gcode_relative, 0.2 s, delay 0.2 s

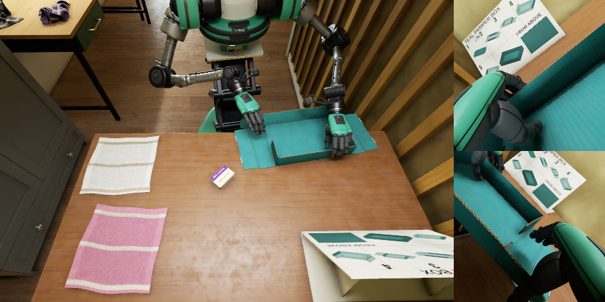R 465 2 40, 32 12 -94, 88 33 34, 96, tips 15 -12 123, 21 106 124, 4 106 125, -13 107 122, -28 104 102. L 629 270 26, 41 -7 -91, -90 12 -41, 42, tips 16 -23 123, 21 -82 125, 4 -79 125, -12 -75 122, -27 -88 109. Base. Camera 1051 -212 774, -54 9 -84, 17 99 0

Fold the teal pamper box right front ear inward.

T1 G91 G1 X11.4 Y-2.7 Z2.1
T2 G91 G1 X0.0 Y0.0 Z0.0 A0.0 B0.0 C0.0 S49.5
